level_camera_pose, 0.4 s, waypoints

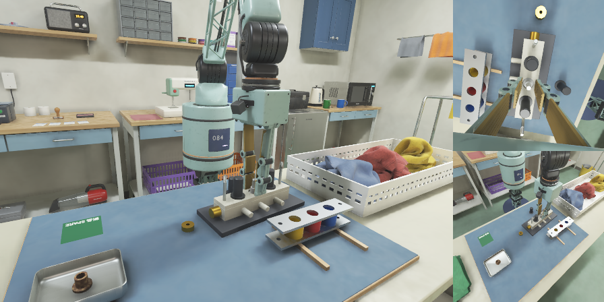R 82 263 599, 0 100 0, -56 0 83, 34. Base. Camera 354, 1 29 96, 100 -3 0
R520566400500600500444500583034 B500500500

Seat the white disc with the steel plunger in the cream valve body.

R520562400
